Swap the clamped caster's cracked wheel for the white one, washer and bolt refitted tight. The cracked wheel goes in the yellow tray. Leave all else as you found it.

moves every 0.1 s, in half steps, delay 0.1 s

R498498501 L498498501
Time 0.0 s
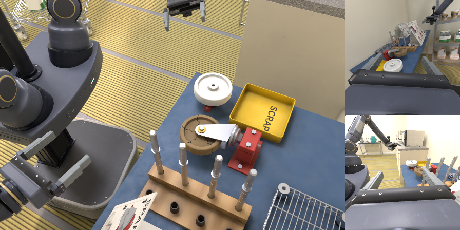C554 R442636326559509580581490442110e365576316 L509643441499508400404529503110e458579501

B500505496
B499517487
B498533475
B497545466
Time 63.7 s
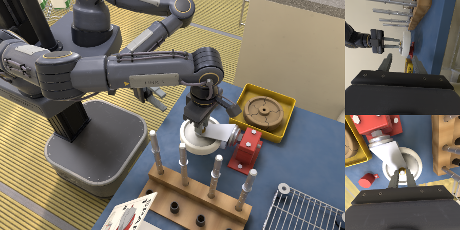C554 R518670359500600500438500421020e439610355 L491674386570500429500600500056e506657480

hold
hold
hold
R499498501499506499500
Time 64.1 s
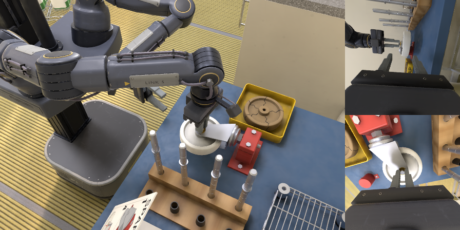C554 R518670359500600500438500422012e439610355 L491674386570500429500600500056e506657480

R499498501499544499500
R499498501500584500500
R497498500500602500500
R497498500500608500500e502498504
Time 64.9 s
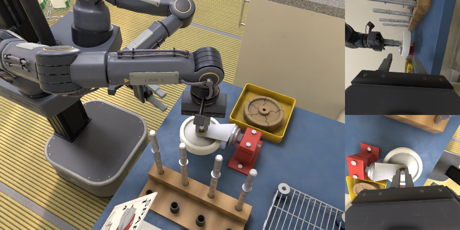C554 R518671359500600500403500523012e439607357 L491674386570500429500600500056e506657480

R494498500500608500500e504496504
R494498500500606500500
R494498500500606500500
R493498502500608503500
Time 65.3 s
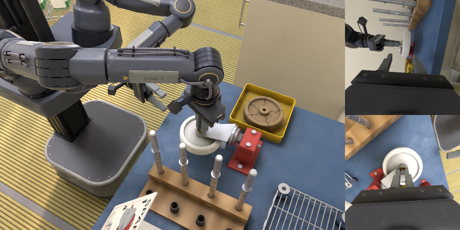C554 R518671359501600500448500586012e439605358 L492674386570500429500600500056e506657480

R493498502500610503500
R494498503501606501500e504498507
R494498503501604501500
R493498504501606501500
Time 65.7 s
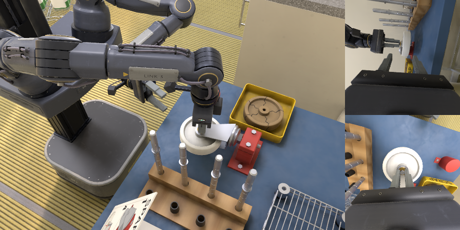C554 R518671359501600500526500596012e439603360 L492674386570500429500600500056e506657480

R493498504501608501500
R493498504501608501500
R493498504501608501500e504498507
R494498506501606501500e504500507
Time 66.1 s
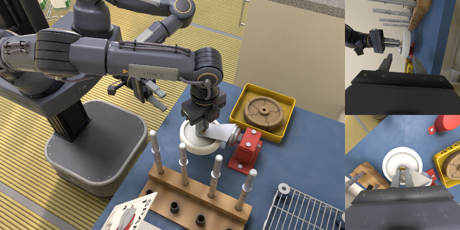C554 R518671359500600500588500548012e440600363 L491674386570500429500600500056e506657480

R494498506501606501500e503496511
R496498504501608501500e506496514
R496498504500608500500
R496498504500608500500
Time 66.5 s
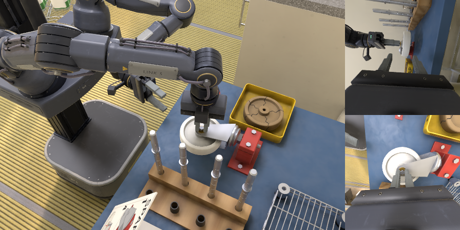C554 R518671359500600500598500480012e440599365 L491674386570500429500600500056e506657480

R497498506500608500500
R497498506500600500500
R499498504501560499500
R497498503501522499500e503506494
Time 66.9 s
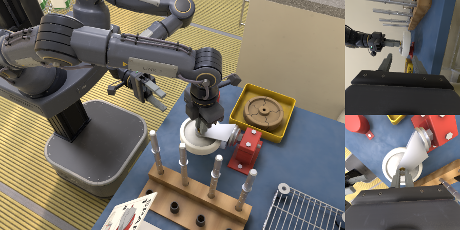C554 R518671359500600500546500411012e441597368 L491674386570500429500600500056e506657480

hold
hold
R499498504500498500510
R499498504500500500508
hold
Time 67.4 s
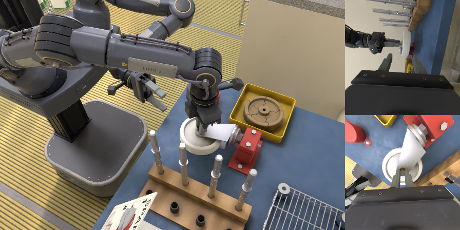C554 R518671359500600500537500407012e441597368 L491674386570500429500600500056e506657480

hold
hold
hold
R497498500500492500500
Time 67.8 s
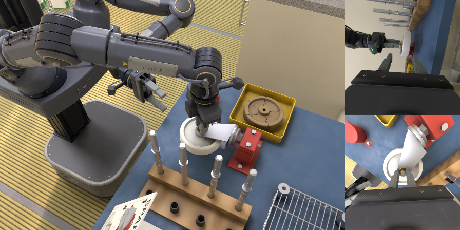C554 R518671360500600500537500407020e441597368 L491674386570500429500600500056e506657480

R497498500500454500500
R497498500500414500500
R499500501500398500500
R499500501500392500500
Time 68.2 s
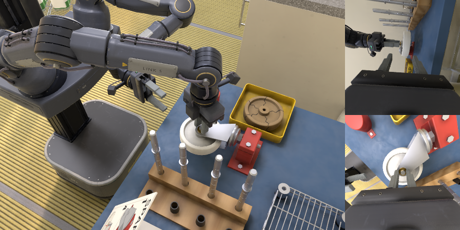C554 R518671359500600500565500424020e441597367 L491674386570500429500600500056e506657480

R497498500500392500500
R497498500500392500500e500516483
R499498501500394500500
R499500501500394500500
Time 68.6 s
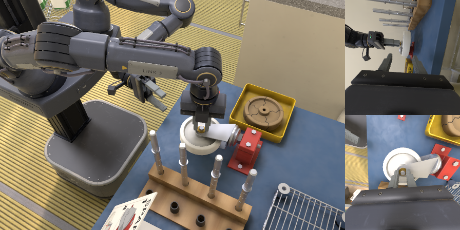C554 R518671359500600500600500495020e440599364 L491674386570500429500600500056e506657480

R499498501500394500500
R499498501500392500500
R497498500500394500500
R497498500500392500500e501518487
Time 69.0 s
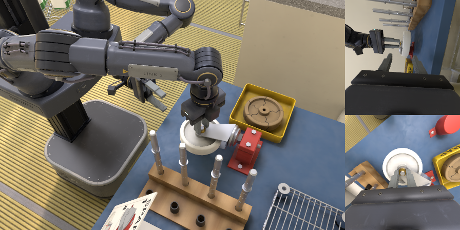C554 R518671359500600500574500568020e440601362 L491674386570500429500600500056e506657480

R499498501500394500500
R499500501500394500500
R497498500500392500500
R497498500500392500500
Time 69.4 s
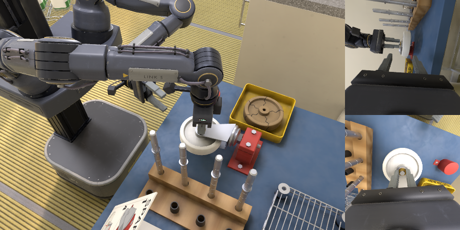C554 R518671359500600500502500600020e439604359 L491674386570500429500600500056e506657480

R499498501500392500500e503518491
R499498501500394500500
R499500501500394500500
R499498501499392499500
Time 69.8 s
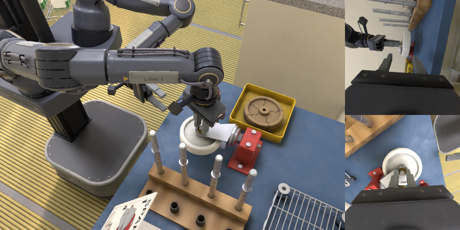C554 R518671359500600500429499571020e439606358 L491674386570500429500600500056e506657480

R499498501499394499500
R499498501500392500500
R499500501500392500500e501518493
R497498500500394500500
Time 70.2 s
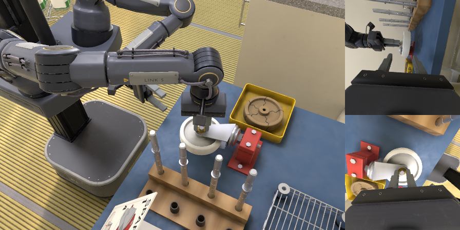C554 R518671359500600500400500497020e439608357 L491674386570500429500600500056e506657480

R496498502500394500500
R499498501500400500500
R499500501500438500500
hold
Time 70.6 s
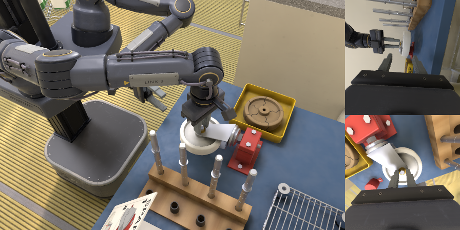C554 R518671359500600500431500428020e439610356 L491674386570500429500600500056e506657480

hold
R499496501500500500500
hold
hold
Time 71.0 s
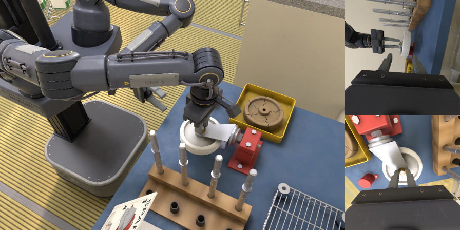C554 R518671359500600500438500421020e439610356 L491674386570500429500600500056e506657480

R499500501500500500480
hold
hold
hold
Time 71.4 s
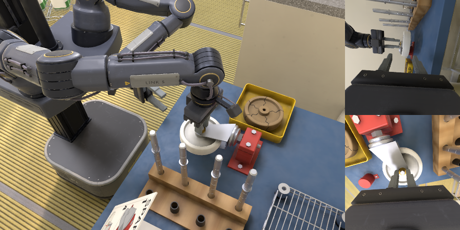C554 R518671359499600500438500421020e440610356 L491674386570500429500600500056e506657480

hold
hold
R499498501500508497500
R499498501500546497500
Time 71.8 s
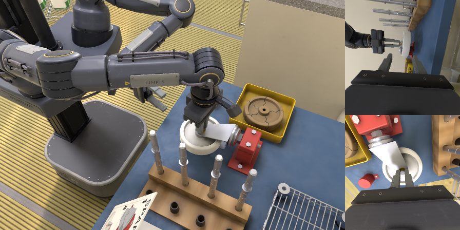C554 R518671359500600500438500422012e440610356 L491674386570500429500600500056e506657480

R499498501500584500500e500500503
R497498500500602500500
R497498500500606500500
R496498502500606500500
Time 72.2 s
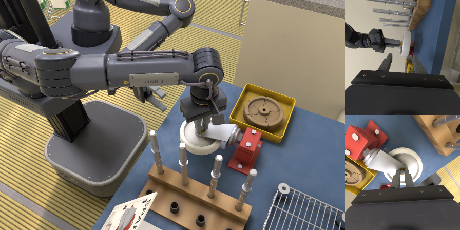C554 R518671359500600500407500463012e439609356 L491674386570500429500600500056e506656480

R496498502500608500500e503496506
R496498502500610500500
R496498502500606500500
R496498502500608500500
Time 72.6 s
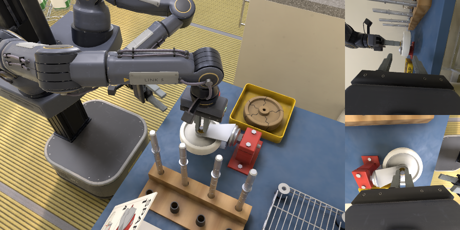C554 R518671359500600500413500550012e439607357 L492674386570500429500600500056e506657480

R496498502500608500500e503496506
R496498502501606501500
R494498503501606501500
R494498503500608500500
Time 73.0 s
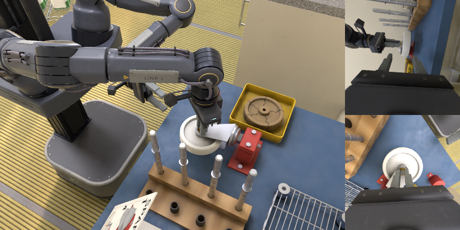C554 R518671359500600500467500594012e439605359 L491674386570500429500600500056e506656480

R494498503501608501500
R494498503501606501500e504500507
R494498503501608501500
R494498503501608501500
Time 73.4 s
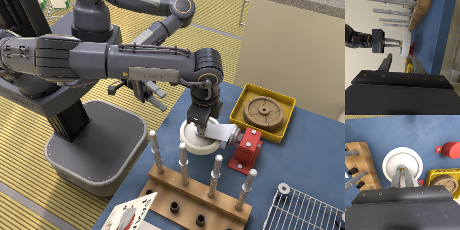C554 R518671359500600500553500585012e440603360 L491674386570500429500600500056e506657480

R494498503501608501500
R494498503500606500500
R496498504500606500500
R496498504501610501500e504498510
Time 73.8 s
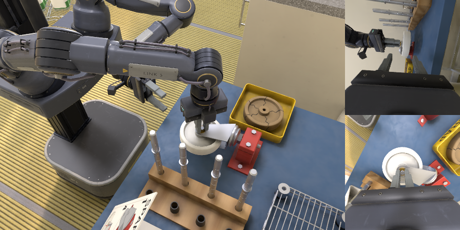C554 R518671359500600500598500520012e440600363 L491674386570500429500600500056e506657480

R496498504501606501500
R496498504500606500500
R496498504500606500500
R496498504500590500500
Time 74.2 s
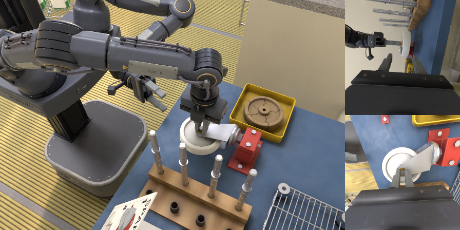C554 R518671359500600500582500443012e440598365 L491674386570500429500600500056e506657480

R496498504500572500500e504502504
R497498503500554500500
R497498503500538500500
R497498503500522500500
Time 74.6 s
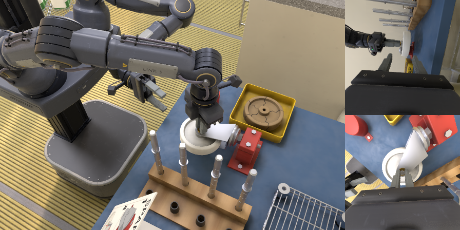C554 R518671359500600500546500411012e441598367 L491674386570500429500600500056e506657480

hold
hold
R497498503501502501538
hold
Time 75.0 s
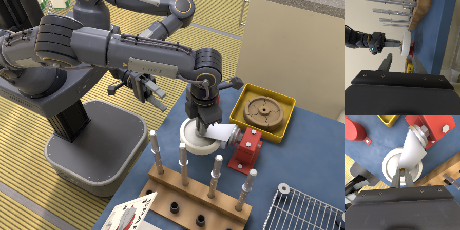C554 R518671359500600500541500409012e441597367 L491674386570500429500600500056e506657480

hold
hold
hold
hold
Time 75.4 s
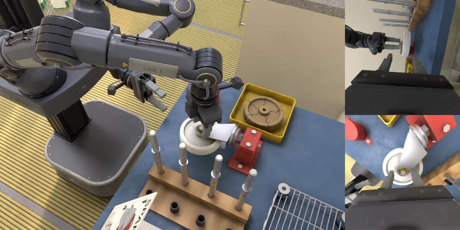C554 R518671359499600500540500409050e441598367 L491674386570500429500600500056e506657480

R499494501
R499476501
R497456500500500497500
R493438502498500493500
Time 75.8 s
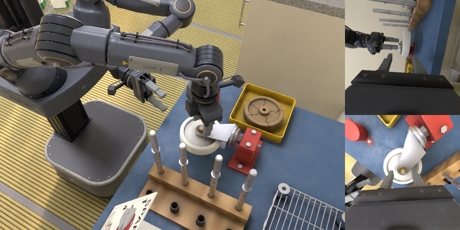C554 R518668359500600500540500408050e441597368 L491674386570500429500600500056e506657480

R490428504495500487500
R487434505492500479500
R483446506489500471500
R480454506489500468500
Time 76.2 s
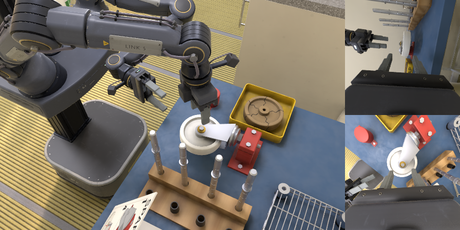C554 R516655360509600497540493409050e433586368 L491674386570500429500600500056e506657480

R479454508489500468500
R480454506489500468500
R483460506491500472500
R489474506494500483500
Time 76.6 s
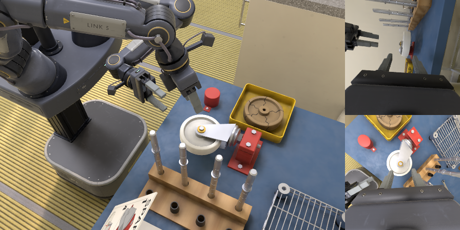C554 R512645361536593488536475410050e416573368 L491674386570500429500600500056e506657480

hold
hold
hold
hold
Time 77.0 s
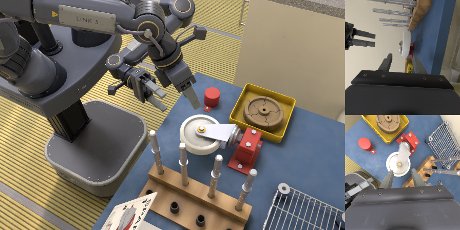C554 R511643362540591487534472410050e412570369 L491674386570500429500600500056e506657480

hold
hold
hold
hold
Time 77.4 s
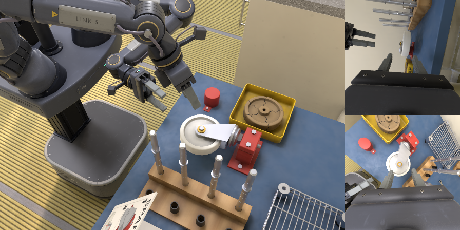C554 R511643362540591487534472410050e412570369 L491674386570500429500600500056e506657480

hold
hold
hold
hold
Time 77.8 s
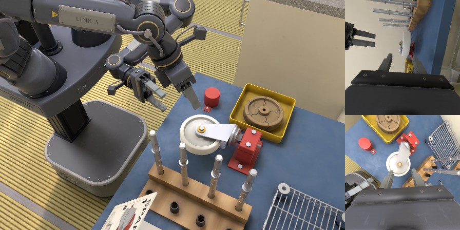C554 R511643362540591487534472410050e412570369 L491674386570500429500600500056e506657480

done
